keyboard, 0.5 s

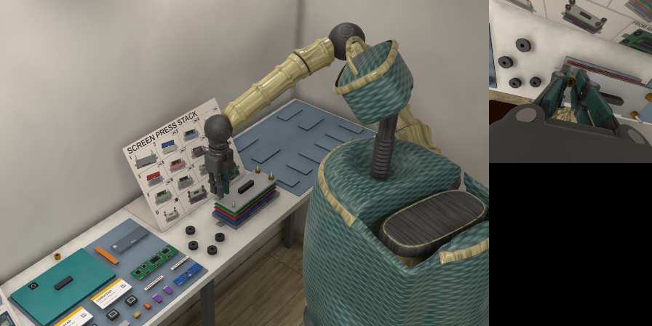R -69 1192 1478, 0 100 0, 65 0 76, 13. Base. Camera 1306, 1 59 81, 100 -1 0

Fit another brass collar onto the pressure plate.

> f6 x6
